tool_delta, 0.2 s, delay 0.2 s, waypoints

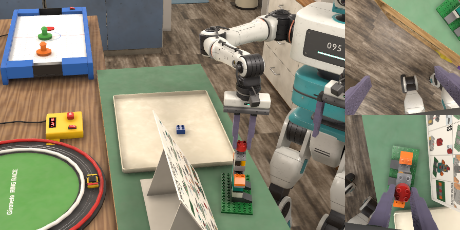R 228 849 1257, 0 100 0, -100 0 8, 30. L 492 790 1196, 0 100 0, -80 0 60, 128. Base. Camera 1042, 1 51 86, 100 -2 0

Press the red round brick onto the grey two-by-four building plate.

R499501508501500501470 L500500500 B500500500
